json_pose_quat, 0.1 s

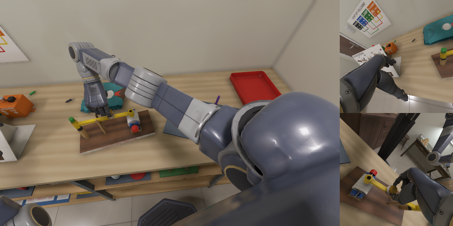R 554 -51 172, 2 1 -100, -95 30 -2, 11, tips 10 28 125, 19 63 126, 6 44 70, -10 40 63, -22 40 56. L 572 266 259, 0 0 -100, -100 0 0, 96, tips 15 12 123, 21 -106 124, 4 -106 125, -13 -107 122, -28 -104 102. Base. Camera 96 -41 675, 49 -34 -80, -57 -82 0
{"right": {"position": [0.554, -0.051, 0.172], "rotation": [0.009, -0.590, 0.807, -0.003], "gripper": 0.011, "thumb": [0.010, 0.028, 0.125], "index": [0.019, 0.063, 0.126], "middle": [0.006, 0.044, 0.070], "ring": [-0.010, 0.040, 0.063], "little": [-0.022, 0.040, 0.056]}, "left": {"position": [0.572, 0.266, 0.259], "rotation": [0.001, 0.707, -0.707, -0.001], "gripper": 0.096, "thumb": [0.015, 0.012, 0.123], "index": [0.021, -0.106, 0.124], "middle": [0.004, -0.106, 0.125], "ring": [-0.013, -0.107, 0.122], "little": [-0.028, -0.104, 0.102]}, "base": [0.000, 0.000, 0.000]}

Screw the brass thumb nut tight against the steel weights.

{"right": {"position": [0.555, -0.051, 0.172], "rotation": [0.008, -0.590, 0.808, -0.003], "gripper": 0.000, "thumb": [0.016, 0.032, 0.123], "index": [0.016, 0.059, 0.124], "little": [-0.021, 0.040, 0.056]}, "left": {"position": [0.572, 0.265, 0.259]}}
